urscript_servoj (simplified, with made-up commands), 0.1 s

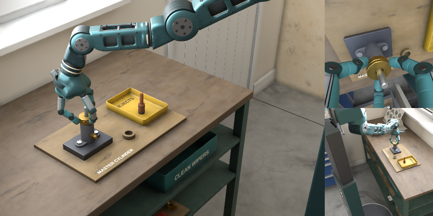R joints -29 54 31 4 -62 171, 569 268 118, -22 -16 -96, -77 -58 28, 40, tips 0 -29 152, 25 14 151, -23 14 151. Torso joints 756. Base. Camera -173 1355 979, 35 -77 -54, -90 -43 2
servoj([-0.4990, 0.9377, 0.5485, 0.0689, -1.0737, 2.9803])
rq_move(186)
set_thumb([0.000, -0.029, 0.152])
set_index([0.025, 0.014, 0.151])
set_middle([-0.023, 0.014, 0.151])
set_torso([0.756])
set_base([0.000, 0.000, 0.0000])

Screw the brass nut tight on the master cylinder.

servoj([-0.4989, 0.9405, 0.5459, 0.0648, -1.0750, 2.9772])
rq_move(210)
set_thumb([0.000, -0.026, 0.151])
set_index([0.021, 0.012, 0.150])
set_middle([-0.020, 0.011, 0.150])
set_base([0.000, 0.000, -0.0004])
